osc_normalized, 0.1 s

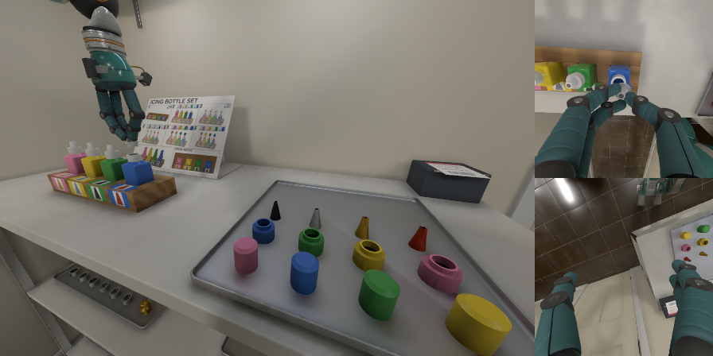R 398 -316 367, 0 0 -100, 0 100 0, 126, tips 0 -75 146, 12 74 147, -12 74 147. L 302 549 165, 1 -1 -100, 31 -95 1, 0, tips 0 9 146, 12 -12 149, -12 -4 145. Base. Head 39 20. Camera 180 59 206, 73 59 -34, 63 -78 0

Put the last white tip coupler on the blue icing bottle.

[0.000, 0.000, 0.000, 0.000, 0.000, 0.000, -1.00, 0.000, 0.000, 0.000, 0.000, 0.000, 0.000, 0.000, 0.000, 0.000, -0.009, 0.014, 0.004, 0.000, 0.000, 0.000, 1.00, 0.000, 0.000, 0.000, 0.000, 0.000, 0.000, 0.000, 0.000, 0.000, 0.000, 0.000, 0.000, 0.000, 0.000]
